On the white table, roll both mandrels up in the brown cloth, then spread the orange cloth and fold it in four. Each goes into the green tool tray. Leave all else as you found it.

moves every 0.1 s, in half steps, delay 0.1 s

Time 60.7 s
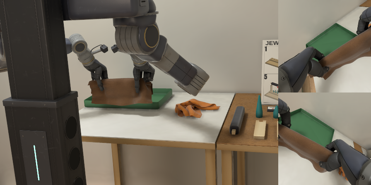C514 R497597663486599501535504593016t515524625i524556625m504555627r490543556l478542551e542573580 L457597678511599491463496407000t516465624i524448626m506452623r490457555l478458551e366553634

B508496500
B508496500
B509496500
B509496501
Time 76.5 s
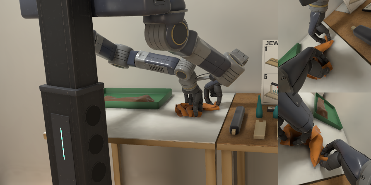C514 R575623670500600500429500571015t515529625i524558625m506558625r490540566l479539560e571567582 L554623646500600500467500406012t515470624i524442625m506443625r490460566l479461559e478562663

R498506498t500507499i500495500m500495500 Lt501495500i500504500m500505500
R500506496t500505500i500495500m500495500 Li500504500m500505500
Rt500504500i500495500 Lt500495500i500504500m500505500
R502508496t500505500i500495499m500495500 Lt500495500i500504500m500505500
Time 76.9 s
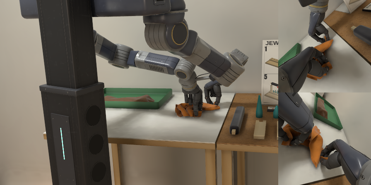C514 R575623671500600501429499571002t515535625i524552626m506552625r490540566l479539560e571567582 L553623647500600500467500406003t515466624i524447625m506448625r490460566l479461559e478562663

Rt500506500i500495499m500495500 Lt500494500i500504500m500505500
Rt501505499i499497499m500498499l500500499 Lt500499500i500505500
Rt501513496i497493498m499495497r500500498l500500498 Lt500493498i499502499m499503499
Rt502520493i496490496m499492496r500500497l501500497 Lt501485496i498505498m499506497r500500498l500500499
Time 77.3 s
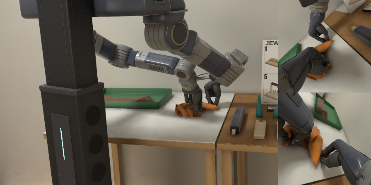C514 R575623671500600501429499571000t514535625i525550626m507550626r490540566l479539560e571567582 L553623647500600500467500406000t515466626i524450626m507451626r490460566l479461559e478562663

Rt503522492i496489495m499490495r500500497 L498506498t502478493i498507497m499509495r500500497l500500497
Rr500500497l501501497 Lt503477492i498507497m499510495
Rr500500497 Li498507497r500500497l501500497
Ri497489496r500500497l500500498 Lt502476492i498507497r500500497l501499498
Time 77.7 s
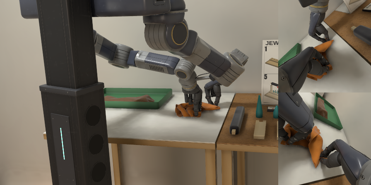C514 R575623671500600501429500571000t514536625i524550625m508550625r490540562l479540556e571567582 L553623647500600500467500406000t515466625i523453625m508451626r490460563l479461557e479562663

R500508496r500500497l500500498 Ll501499498
Rl500500498 Lr500500497l500500498
Rr500501497l500501498 Ll500500498
Rl500501498 Lr500499497l500500498
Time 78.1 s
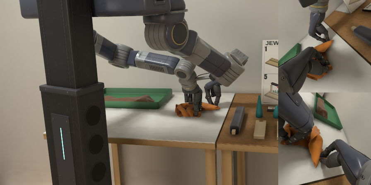C514 R575623671500600501429500571000t514536625i524549625m508550625r490540559l479540554e571567582 L553623646500600500467500406000t515466626i524453625m508451626r490460560l479460554e479562663

R500504496l500501498 L498502500l500499498
R494468498498502500500r500501499 L492466501r500499498
R488422503500504500500l500501499 L484420503500504500500m497511494r500499498l500499499e490468525
R477394512502508500500r499501499 L472396506504514496500l500499499e475456538
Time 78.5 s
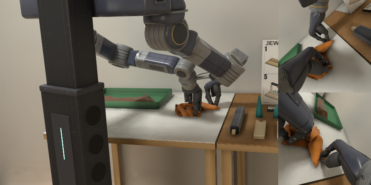C514 R574616671500600500430500572000t514535625i524549625m508550625r490541557l478541551e573566581 L552615647500600500466500406000t515465626i524453624m508451626r490459557l478459552e478559665

R465396514500510500500r499501499 L458398507510526493500r499499499e457454545
R453402523498510500500r500502499 L447404512512532493500r499498499e441454548
R446408532500510500500 L439408514512534493500e429456547
R440412534500512500500r500501500 L433412517510534493500e413458546
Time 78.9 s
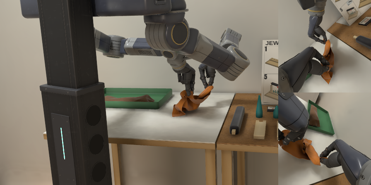C514 R565594676500600500436500577000t514535625i524548625m508550626r490543556l478542551e575559584 L542594650506600507446509416000t515465626i524453624m508451626r490457556l478458551e465549675

R436414534500512500500 L429416517510534493500e402458539
R434416537500512500500 L425418517512532493500e392458532
R433420539500512500500 L423420517512532493500e381462520
R431424539500512500500 L421426516508524495500e380470510
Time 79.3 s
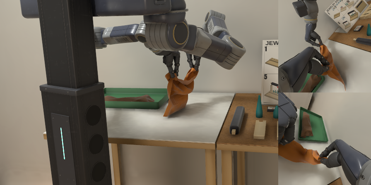C514 R553578684500600500443500582000t514535625i524548625m508550626r490543556l478542551e572550592 L529578654513598512430518431000t515465626i524454624m508451626r490457556l478458551e442540683

R429428541502514500500t503522492 L419430516504514496500e387476496
R425434541502516500500 L415434516504508496500e387482484
R423436543500516500500 L413436516504506498500e378492476
R423436543500516500500 L413436520502506498500e377500460
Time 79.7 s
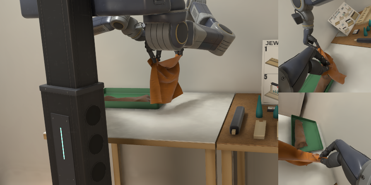C514 R537563693500600500452500588000t514535625i524548625m508551626r490543556l478542551e563539603 L511563658518597515424523440000t515465626i524454624m508451626r490457556l478458551e416536680

R427438541502516500500 L422440525502506496500e384508448
R454470527502510500500 L449472516e425518459
R486514507502506500500 L484514503500500502500
R521558489 L519556489498496504500
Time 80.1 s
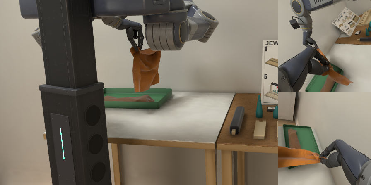C514 R524555701501600500461500592000t514536625i524548625m508550625r490543556l478542551e555533609 L497555663521597515423526442000t515465626i524453624m508451626r490457556l478458551e400539673

R540586475 L540586475496494504500
R548590467 L548590465494490506500
R548580463e541556459 L549580460494488506500
R553572458e541550455 L555574458494488506500
